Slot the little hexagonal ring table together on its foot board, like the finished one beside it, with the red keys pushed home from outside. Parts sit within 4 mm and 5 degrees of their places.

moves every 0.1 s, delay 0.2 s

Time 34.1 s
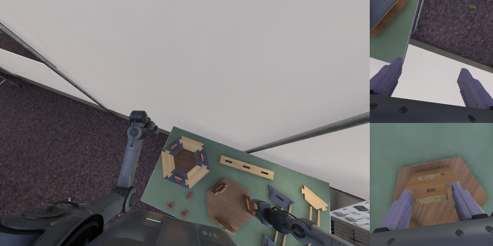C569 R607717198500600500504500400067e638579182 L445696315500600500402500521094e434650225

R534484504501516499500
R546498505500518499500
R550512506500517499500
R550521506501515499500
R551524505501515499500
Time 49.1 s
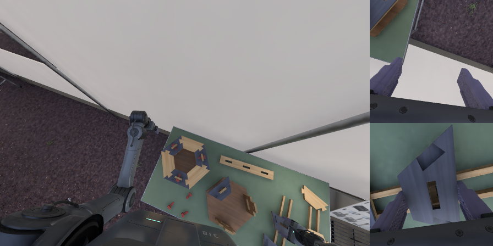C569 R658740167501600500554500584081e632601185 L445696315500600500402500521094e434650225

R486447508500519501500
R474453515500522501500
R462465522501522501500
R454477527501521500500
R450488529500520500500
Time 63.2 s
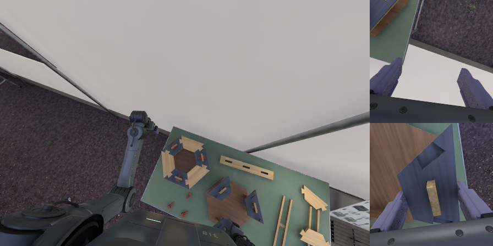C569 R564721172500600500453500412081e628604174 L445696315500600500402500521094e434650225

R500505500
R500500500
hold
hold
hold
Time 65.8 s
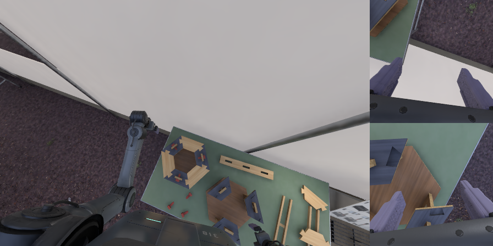C569 R599708166506599490524489404094e638574177 L445696315500600500402500521094e434650225

R562492492492465502500
R561492492492466503500
R561492492491466504500
R561492492490466505500
R562492492490466506500
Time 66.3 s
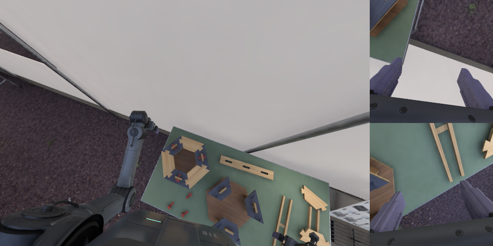C569 R634703161511598481579480442094e639560178 L445696315500600500402500521094e434650225

R561492491490466506500
R561491491490466506500
R561492492489467507500
R559492492489468508500
R554493493490471507500
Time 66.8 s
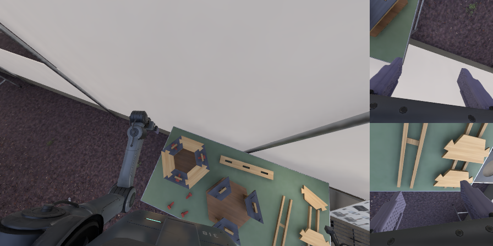C569 R668699156516594471599485506094e639559180 L445696315500600500402500521094e434650225

R544494494492476506500
R532496496494482505500
R518498498496490502500
hold
R500500500500500500500
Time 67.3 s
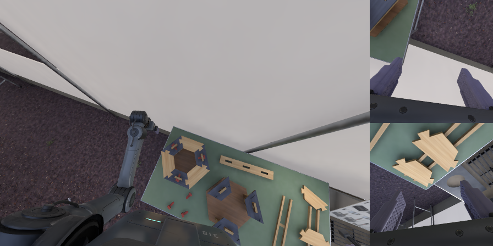C569 R694695152519591464585503553094e639568180 L445696315500600500402500521094e434650225

hold
hold
B501499501
B508495511
B522489528
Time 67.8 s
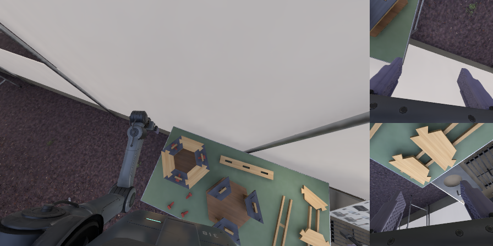C569 R696695152520591463583504555094e639569180 L445696315500600500402500521094e434650225

R502499504 B535483545
B541479553
B539480550
B530485538
B515492520
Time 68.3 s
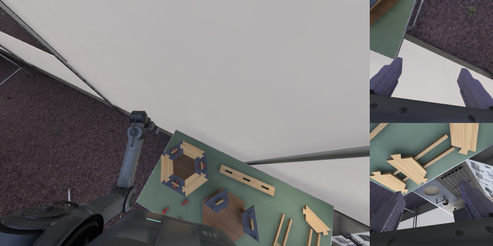C569 R699699158521591465581504558094e641573184 L442700311500600500401500517094e435654221

hold
hold
hold
hold
hold
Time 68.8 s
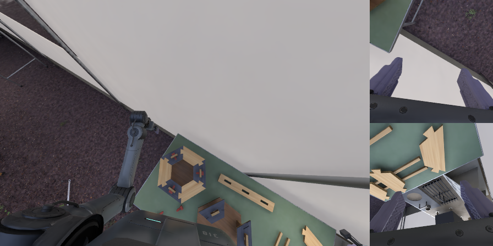C569 R692696150520591463583504555094e635570179 L441697312500600500402500520094e430650223

hold
R500501500 L500501500
R500505500e500505500 L500505500e500505500
R500511500e500511500 L500511500e500512500
R499517500e500517500 L500517500e500518500
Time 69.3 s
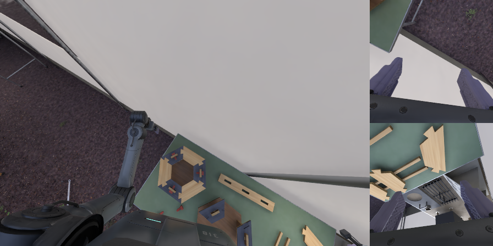C569 R692696151520591464583504555094e636570179 L441697312500600500402500520094e430650223

R500522500e500522500 L500522500e500520500
R500526500e500526500 L500525500e500520499
R500524500e500524500 L500523500e500520499
R500521500e500521500 L500521500e500520500
R501520500e500520500 L500521500e500520500
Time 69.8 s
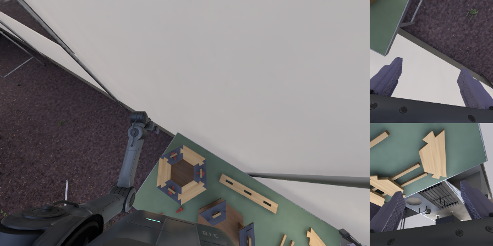C569 R694699151520591464583504556094e637573178 L442700311500600500402500520094e432652221

R500520499e500520500 L500520500e500520500
R499519500e500519500 L500519500e500520500
R500518501e500518500 L500518500e500520500
R501518500e500518500 L500518500e500520500
R500519499e500519500 L500519500e500520500
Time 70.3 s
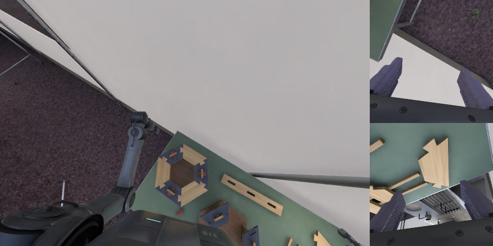C569 R699696150521591464582504558094e642570176 L444697305500600500402500518094e436649215

R500520499e500520500 L500520500e500520500
R500517500e500517500 L500518500e500520500
R500512501e500511500 L500512500e500518501
hold
R500501500
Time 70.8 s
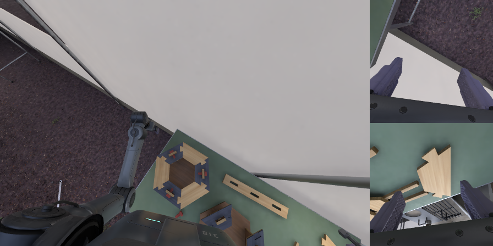C569 R693700153520591464582504556094e636574180 L440702311500600500402500519094e431654222

hold
hold
hold
R503510496500500499500
R506522492500500498500
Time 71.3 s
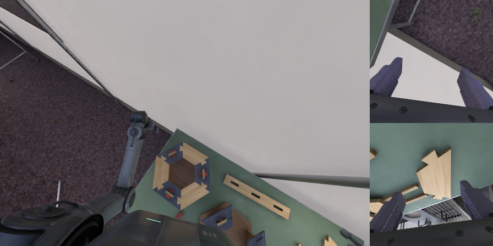C570 R703693149520591464582504557094e645567176 L448694306500600500402500519094e440648217

R507531489501501498500
R510533489501501497500
R510529490
R507524492500500499495
R505517494
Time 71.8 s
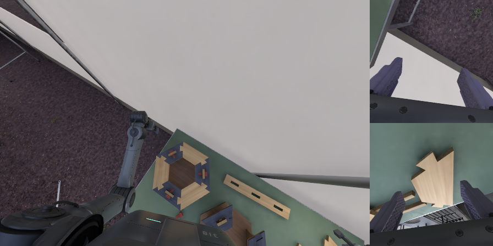C570 R706705145523591464583501556094e643582176 L448694306500600500402500518094e440648217

R503511496
R502505498
hold
hold
R500500500501500499479
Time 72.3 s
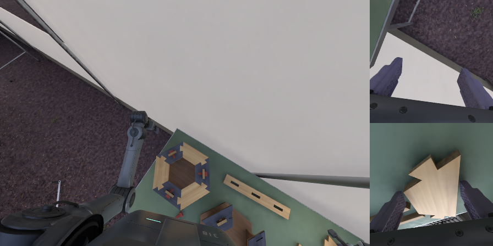C570 R709713142524590464583500556089e638597176 L448694306500600500402500518094e440648217

hold
R500500500500500500500
hold
hold
hold
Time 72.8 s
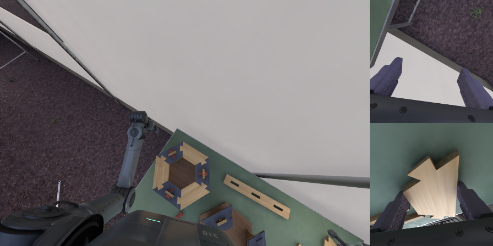C570 R709713142524590465583499556081e639596176 L448694306500600500402500518094e440648217

R499494502
R498486504
R499474502
R500467500
R501467500
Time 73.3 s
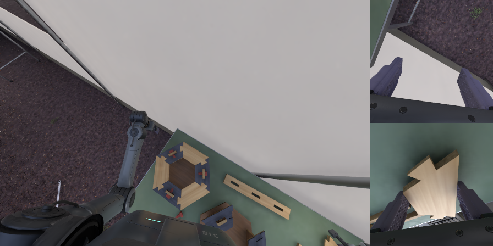C570 R708711143524590465583499556081e641591175 L448694306500600500402500518094e440648217

R500472501
R499484500
hold
R499500499
hold
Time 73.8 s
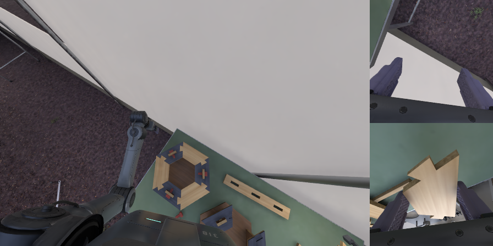C569 R700699146524590465583499556081e637576178 L441698310500600500402500519094e432651220

B499500500
B494502499
B484506498
B473510497
B463513496
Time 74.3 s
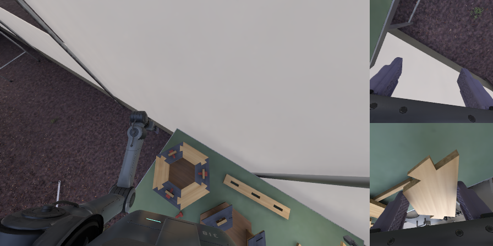C569 R700699146524591465583499556081e637576178 L441698310500600500402500519094e432651220

B454516494
B447518493
B442520493
B440521493
R500500500 B440521493
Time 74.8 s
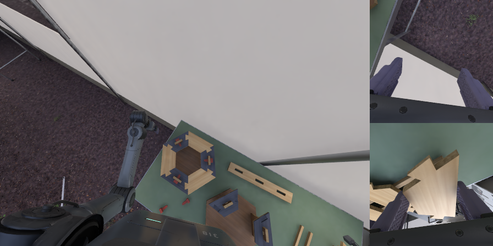C569 R700699143524591465584499555081e637576176 L442698310500600500402500520094e432651220

B441521493
B445519494
B451517495
B459514495
B469511496
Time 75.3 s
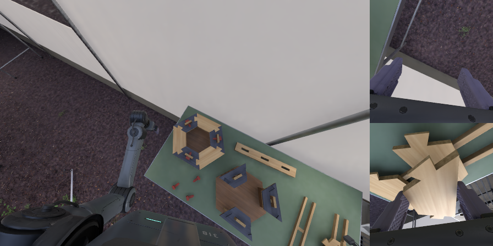C569 R698700143524590465583500555081e636577177 L440699309500600500402500520094e431652220

B480507497
B490503499
hold
hold
hold
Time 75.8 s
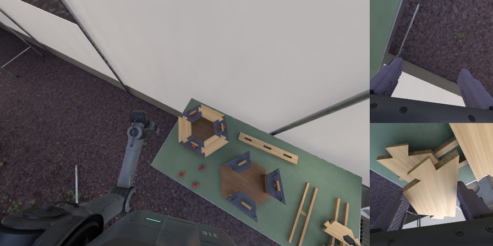C570 R700699143524591465583500556081e637576175 L441697307500600500402500519094e432651218

hold
hold
hold
R498487502501504500500
R493475505503510500500
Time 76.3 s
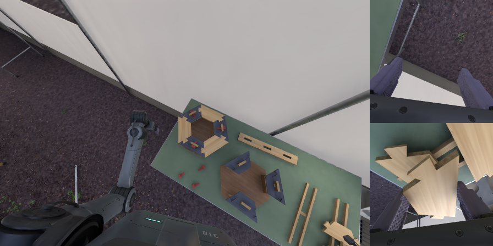C570 R700699143524591465583499556081e637576175 L441697307500600500402500519094e432651218

R483468512505517500500
R470469521507523501500
R459477529507526502500
R452486534505528502500
R449493537504528502500
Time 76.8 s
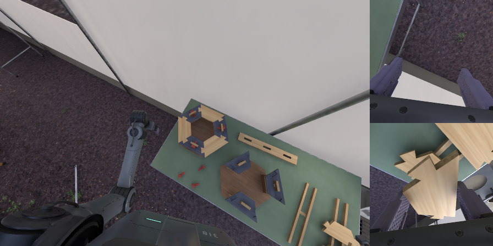C570 R692687148516593467594496534081e638559177 L441697307500600500402500519094e432651218

R448496537504527502500
R448497537503526502500
R448497536501526503500
R448497537500527503500
R449496537500527503500
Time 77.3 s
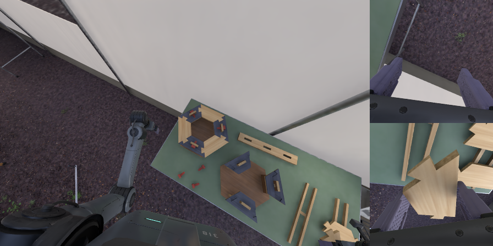C570 R665682167497596472598498483081e636546177 L441697307500600500402500519094e432651218

R449496537499526504500
R448497537497526504500
R448497537496526504500
R450497536496525504500
R454500533495523504500
